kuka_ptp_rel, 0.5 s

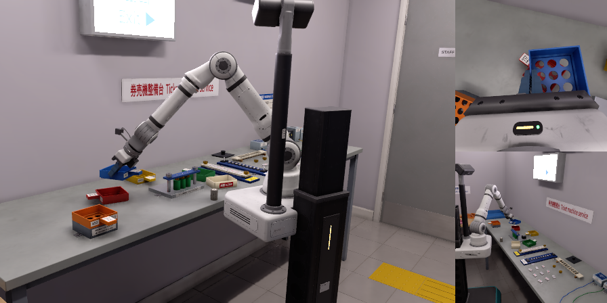R joints -62 32 106 -80 13 -84, 415 552 125, 48 43 -76, 66 -75 -1, 2. Torso joints 512. Base. Camera -1088 1024 576, 81 -54 -22, -55 -84 4

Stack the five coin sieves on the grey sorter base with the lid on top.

PTP_REL {A1 -16.43, A2 5.70, A3 -9.63, A4 13.64, A5 21.12, A6 9.06}
GRIP(0.3)
